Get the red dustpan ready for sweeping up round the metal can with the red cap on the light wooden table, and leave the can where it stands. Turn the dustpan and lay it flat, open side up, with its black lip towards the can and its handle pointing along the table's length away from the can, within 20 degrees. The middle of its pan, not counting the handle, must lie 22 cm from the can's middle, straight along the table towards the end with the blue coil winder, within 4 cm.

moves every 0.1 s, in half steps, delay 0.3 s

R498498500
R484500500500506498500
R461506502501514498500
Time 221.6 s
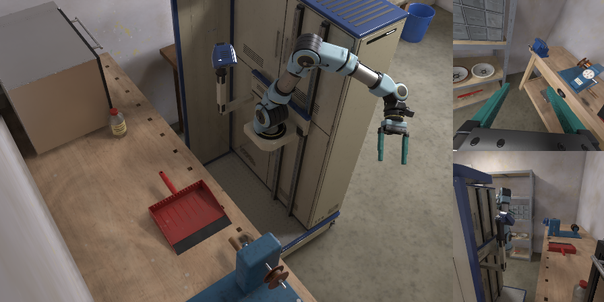C549 R648800499490551415403478498080e571734570

R435510502503524495500
R412514504502532493500
R400516505502538491500
R398516505502538491500
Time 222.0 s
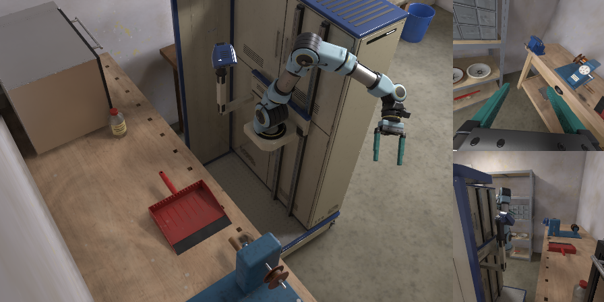C549 R640801500483552417402480507080e570733572

R398518505502538493500
R394518504500540494500
R396516504500540494500
R396516506500538494500
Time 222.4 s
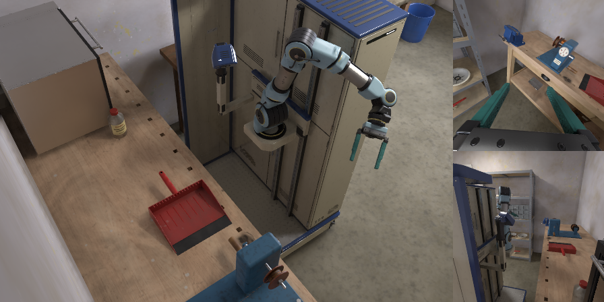C549 R621805500467555423406485530080e566731576

R396516506500538494500
R394516506500538494500
R394516506501538496500
R394518506499540496500
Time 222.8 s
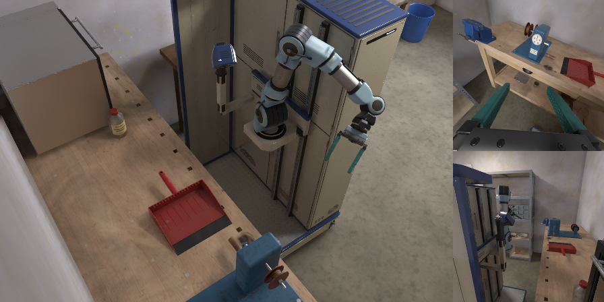C549 R595809501447557438420490559080e560730581

R394518506499540494500
R395518508499540494500
R395518508499538496500
R394518506499538496500
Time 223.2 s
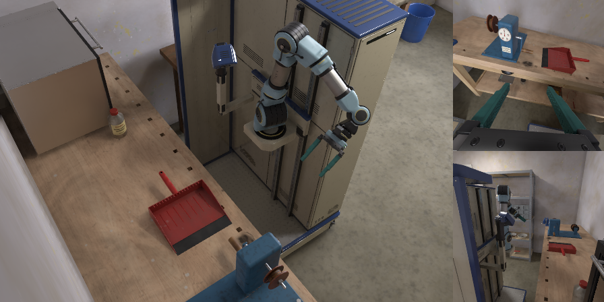C549 R572814502433560455440494580080e557729583

R394518506499538496500
R395518508499538496500
R395520508498540499500
R397520508498540499500
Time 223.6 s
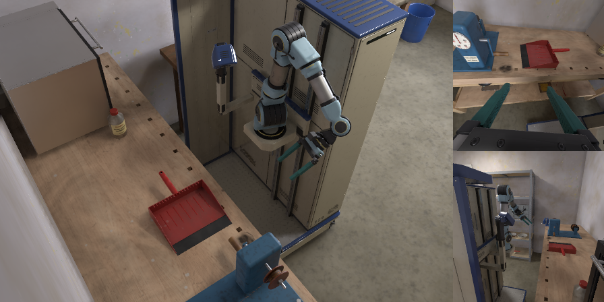C549 R552817504426562473462496593080e555729583

R396522506499538496500
R396520506499538496500
R396522506498538499500
R397522508498538499500
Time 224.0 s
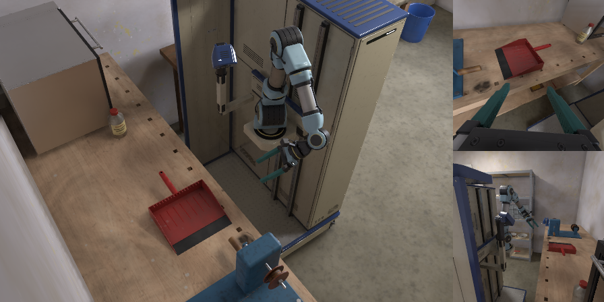C549 R526823505423564498495498600080e552730576

R397522508498538499500
R399524507498538499500
R398526505498538499500
R400526505498536499500
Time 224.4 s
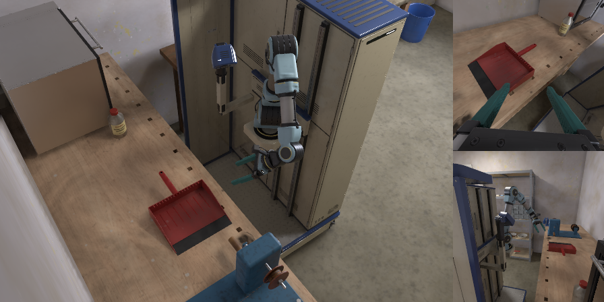C549 R503828506427565519524499597080e547732566

R398526505498538499500
R399526507498538499500
R401528507498538500500
R403530506498538500500
